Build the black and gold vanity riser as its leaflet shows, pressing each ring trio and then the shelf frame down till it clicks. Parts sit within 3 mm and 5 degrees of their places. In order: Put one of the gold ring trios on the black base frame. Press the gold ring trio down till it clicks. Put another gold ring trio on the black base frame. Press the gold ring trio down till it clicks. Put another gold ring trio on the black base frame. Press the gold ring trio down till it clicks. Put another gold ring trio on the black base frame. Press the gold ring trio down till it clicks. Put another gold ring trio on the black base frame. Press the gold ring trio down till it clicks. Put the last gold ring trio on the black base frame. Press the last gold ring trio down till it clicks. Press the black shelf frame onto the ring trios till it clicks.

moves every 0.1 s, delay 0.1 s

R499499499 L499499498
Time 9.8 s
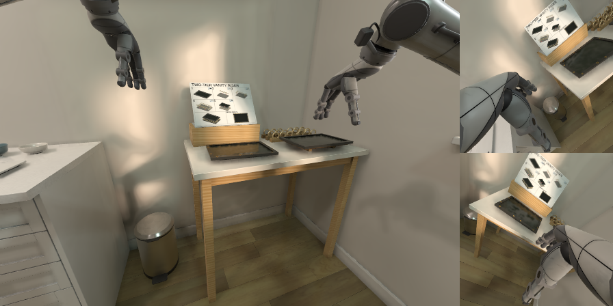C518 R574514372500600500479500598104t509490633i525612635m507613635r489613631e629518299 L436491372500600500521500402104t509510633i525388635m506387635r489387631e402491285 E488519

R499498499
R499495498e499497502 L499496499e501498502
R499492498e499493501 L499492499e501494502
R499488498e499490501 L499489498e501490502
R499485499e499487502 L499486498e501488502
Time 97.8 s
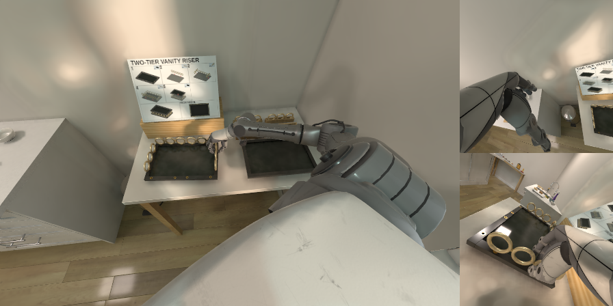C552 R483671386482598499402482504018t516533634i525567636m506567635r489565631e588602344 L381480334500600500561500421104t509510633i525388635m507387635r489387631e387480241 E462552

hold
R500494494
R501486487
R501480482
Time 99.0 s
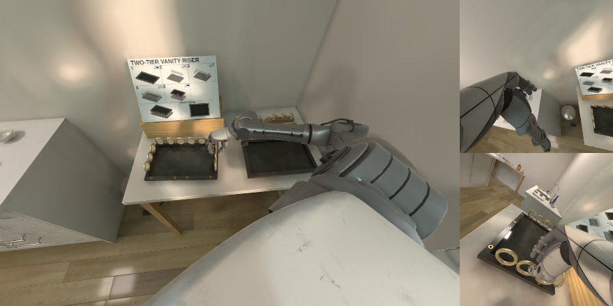C552 R483663379482598499402482504014t516535634i525566635m506566635r489566631e594599342 L381480334500600500561500421104t509510633i525388635m507387635r489387631e388480241 E462552

Rt501505500i500495500m500495500r500495500
Rt501505500i500495500m500495500r500495500
Rt501504500i500495500m500495500r500495500
Rt501505500i500495500m500495500r500495500
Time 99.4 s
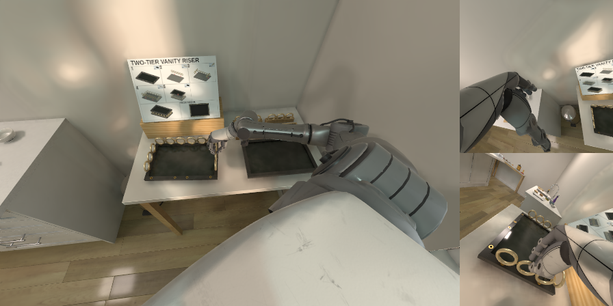C552 R483663379482598499402482504002t517541635i525560635m506559635r489559631e594599342 L381480334500600500561500421104t509510633i525388635m507387635r489387631e387480241 E462552

Rt500502500i500498500m500499500
Rt501507497i499497498m500498498r500495500
Rt501507497
R500501499t501507498i499496499m500496499r500497500
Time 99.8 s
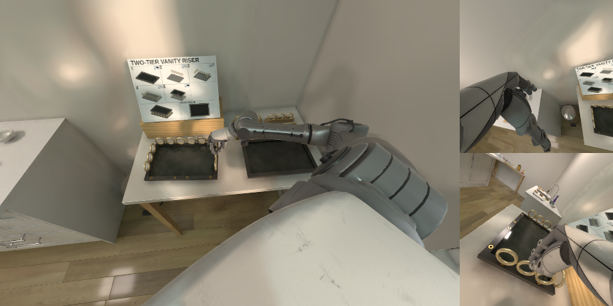C552 R483663379482598499402482504000t518545634i525556635m506557635r489554632e594599342 L381480334500600500561500421104t509510633i525388635m507387635r489387631e387480241 E462552

R499502499
R500504498
R500507498t500506498
R500509499t500507498
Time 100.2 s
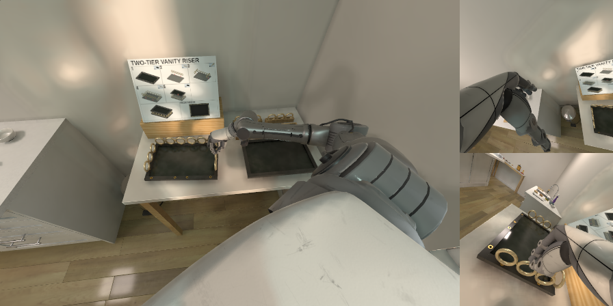C552 R483663380481598499402481504000t518545634i525556635m506557636r489552632e593599342 L381480334500600500561500421104t509510633i525388635m507387635r489387631e387480241 E462552

R500509499t500506498
R500509498t500505498m500496498
Rt500506498
R499509498
hold
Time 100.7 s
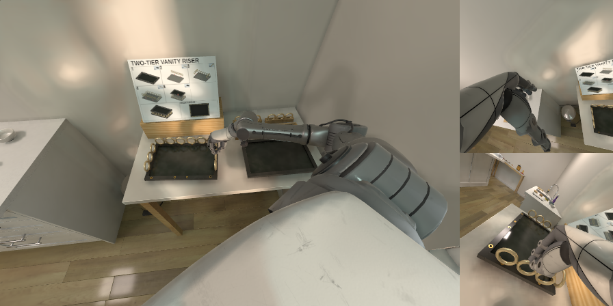C552 R483664380481598499402481504000t518545634i525556635m507557636r489552632e593600343 L381480335500600500561500421104t509510633i525388635m506387635r489387631e387480242 E462552

hold
R500500498
R500491499t500504499i499497499m500497499
R503478502500503500500t500501500i500499500m500499500
R508468506500507500500t500499500i500502500m500503500r500502500
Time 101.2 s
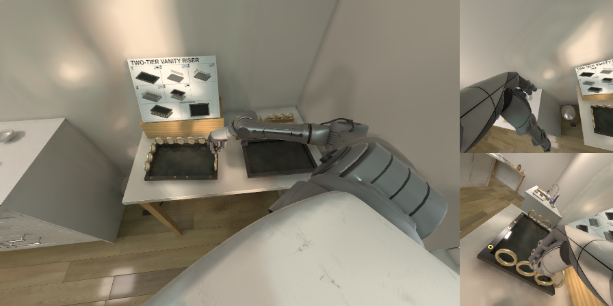C552 R483661380482598499402482504000t518545634i525556636m507555635r489552632e594599342 L381480335500600499561500421104t509510633i525388635m507387635r489387631e388480241 E462552

R515476511500512500500t499494500i500506500m500507500r500508500
R521489518500516500500t498491500i501511501m500509500r500514501
R523498522500518500500t498488500i500511500m500510500r500516501
R523500524500519499500t498490500i500508499m500509500r500512500
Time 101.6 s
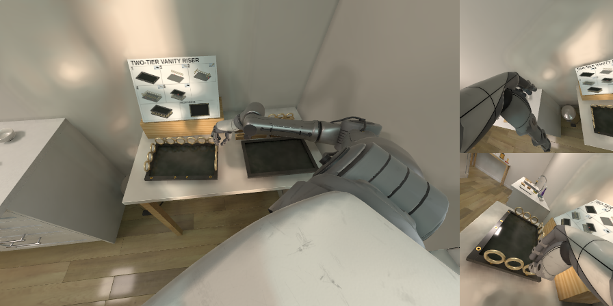C552 R490653387482598502404482522010t516538634i525565636m507564635r489563632e599596340 L381480334500600500561500421104t509510633i525388635m506387635r489387631e387480241 E462552

R522500524500519499500t499495500m500505500r500506499
R522500523500519499500i500502500
R523500523500519499500
R524499522501519499500
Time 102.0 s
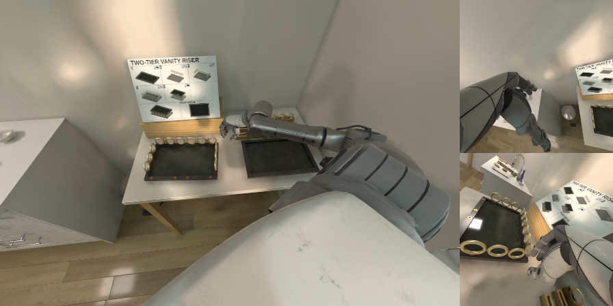C552 R500654397484599505414483548023t515531634i525570635m507570635r489571631e602600334 L381480334500600499561500421104t509510633i525388635m507387635r489387631e387480241 E462552

R524499522501519499500
R523499523501519499500
R523501524500519499500
R522501524500519499500
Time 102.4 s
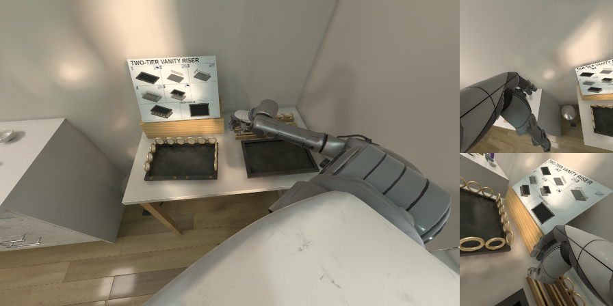C552 R510653407487599510430484569023t515531634i525570635m507570635r489571631e602605329 L381480334500600500561500421104t509510633i525388635m507387635r489387631e387480241 E462552

R522500526500519498500
R523500529501520498500
R523500534501519499500
R524501540501519499500
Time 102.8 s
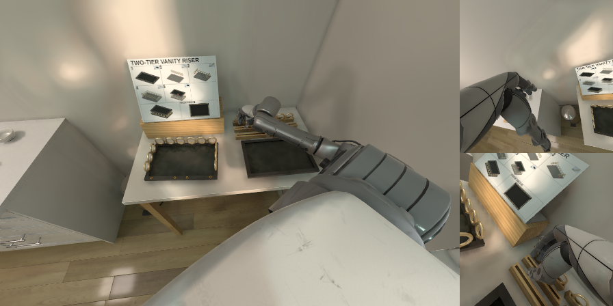C552 R518654418491599512448485584023t515531634i525570635m507570635r489571631e598611327 L381480334500600500561500421104t509510633i525388635m507387635r489387631e387480241 E462552

R523502544500518499500
R522503546500517499500
R521503547501516498500
R519504546501515498500
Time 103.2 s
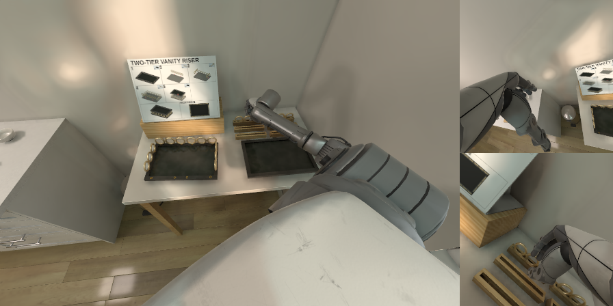C552 R529655439495599513474486596023t515531634i525570635m507570635r489571631e589613333 L381480334500600500561500421104t509510633i525388635m507387635r489387631e387480241 E462552

R516509539501512499500
R512514528501509499500
R507517515501505499500
R502516505501502499500
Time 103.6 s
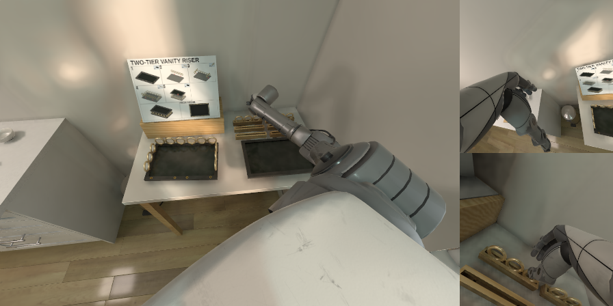C552 R535659453498599513488487598023t515531634i525570635m507570635r489571631e578612341 L381480334500600500561500421104t509510633i525388635m506387635r489387631e387480240 E462552

R500510500
hold
hold
hold
R499507498
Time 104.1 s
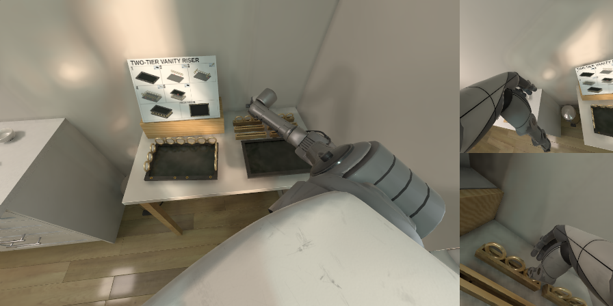C552 R536664455498599514490486598023t515531634i525570635m507570635r489571631e575613341 L381480334500600500561500421104t509510633i525388635m506387635r489387631e387480240 E462552

R499515498
R499519498
R500518499t500502500i500498500m500498500r500498500
R500515499i500499500m500499500r500497500
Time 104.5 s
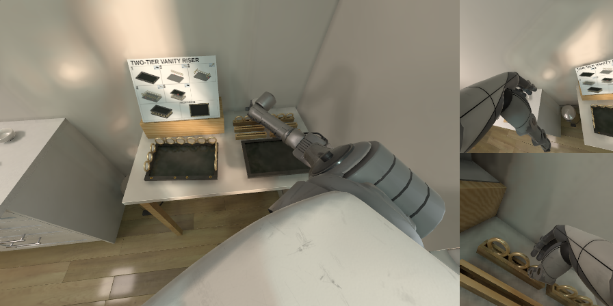C552 R536669455499599514490486598023t515531634i525570635m507570635r489571631e573615341 L381480334500600500561500421104t509510633i525388635m506387635r489387631e387480240 E462552

R500510498t501508498i499496499m500497499
R500504498t499500500i500499500m500499500
R500501498t500505499i500497499m500498499
Rt500509497i500495498m500497499
